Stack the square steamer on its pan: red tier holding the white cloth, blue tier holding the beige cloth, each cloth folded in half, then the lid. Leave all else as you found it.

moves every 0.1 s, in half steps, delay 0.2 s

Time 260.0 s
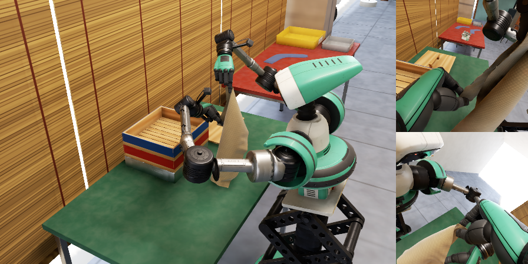C531 R527661605506596474490475404000t513540625i517552626m507545563r490543556l478542551e577677669 L520700613570571498497500400000t514462625i517449625m506456573r490460565l479461559e496681508

Lm500500497r500500497
Lm500500497r500500497l501500498
Lm500500497r500500497l500500498
Lt505483494m500500497r500500497l500500498
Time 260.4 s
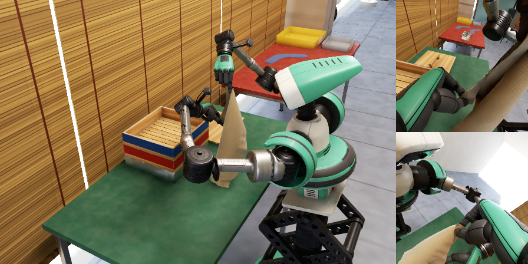C531 R527661605506596474490475404000t513540625i517552626m507545563r490543556l478542551e577677669 L520700613570571498497500400000t511460624i518451625m506456569r490460562l479460556e496681508

Lm500500497l500500498
Lm500500497r500499497l500499498
Lm500500497l500499498
Ll500499498
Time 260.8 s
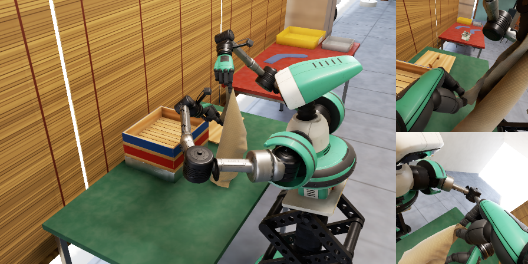C531 R527661605506596474490475404000t513540625i517552626m507545563r490543556l478542551e577677669 L520700613570571498497500400000t511460624i518451625m506456566r490460559l479460553e496681508

Lm500499498r500499499
Ll500499499
Lr500499499
Lr500499499
